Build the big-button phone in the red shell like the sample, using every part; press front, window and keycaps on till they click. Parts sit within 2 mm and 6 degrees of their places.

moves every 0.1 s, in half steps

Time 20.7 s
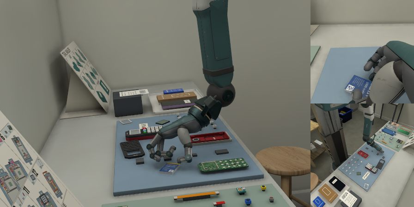C515 R500600484478576439405498532026t516518607i516575608m506544575e541475510

hold
R500500500500500500500
hold
R501502501
R502510504
R502518504
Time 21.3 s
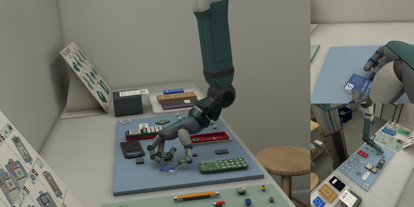C515 R500601484478576439405498532026t516518607i516575608m506544575e542476510

R503524503
R501522501
R499514501
hold
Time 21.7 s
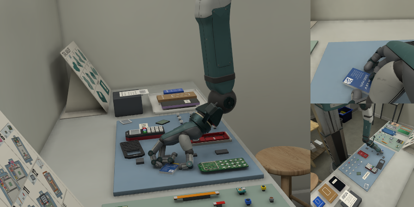C515 R500605484478576439405498532026t516518606i516575608m506544574e543480511

hold
Rt500505500i500495500
hold
Ri500495500
Ri501495500
